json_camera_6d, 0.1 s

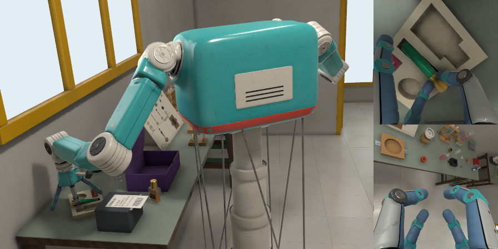R 297 -303 1915, -33 45 83, 76 -39 52, 36, tips 0 -24 123, 25 0 123, 0 25 123, -25 0 123. L -371 257 1408, 19 91 37, 36 29 -89, 11, tips 0 12 122, 80 0 120, 0 -12 123, -84 0 119. Base. Camera 685, -8 -95 -31
{"right": {"position": [0.297, -0.303, 1.915], "rotation": [-0.552, -0.805, 0.216, 0.764, -0.385, 0.517], "gripper": 0.036, "thumb": [0.000, -0.024, 0.123], "index": [0.025, 0.000, 0.123], "middle": [0.000, 0.025, 0.123], "ring": [-0.025, 0.000, 0.123]}, "left": {"position": [-0.371, 0.257, 1.408], "rotation": [0.914, -0.298, 0.274, 0.359, 0.285, -0.889], "gripper": 0.011, "thumb": [0.000, 0.012, 0.122], "index": [0.080, 0.000, 0.120], "middle": [0.000, -0.012, 0.123], "ring": [-0.084, 0.000, 0.119]}, "base": [0.000, 0.000, 0.000]}

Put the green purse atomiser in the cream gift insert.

{"right": {"position": [0.297, -0.303, 1.915], "rotation": [-0.552, -0.805, 0.217, 0.764, -0.385, 0.517], "gripper": 0.036, "thumb": [0.000, -0.024, 0.123], "index": [0.025, 0.000, 0.123], "middle": [0.000, 0.025, 0.123], "ring": [-0.025, 0.000, 0.123]}, "left": {"position": [-0.368, 0.257, 1.410], "rotation": [0.911, -0.310, 0.274, 0.363, 0.284, -0.887], "gripper": 0.000, "thumb": [0.000, 0.002, 0.117], "index": [0.080, 0.000, 0.120], "middle": [0.000, 0.002, 0.115], "ring": [-0.084, 0.000, 0.118]}, "base": [0.000, 0.000, 0.000]}
